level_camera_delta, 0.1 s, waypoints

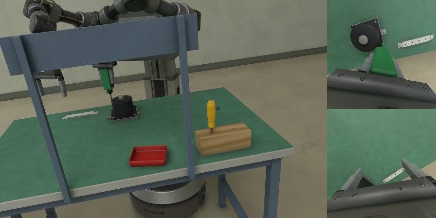R -520 373 1116, 0 100 0, -95 0 32, 110. L -319 397 1304, 0 100 0, -95 0 32, 42. Base. Camera 575, -4 41 91, 99 10 0

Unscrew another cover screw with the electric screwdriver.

R499502499500500500500 L499509501500500500488 B500500500
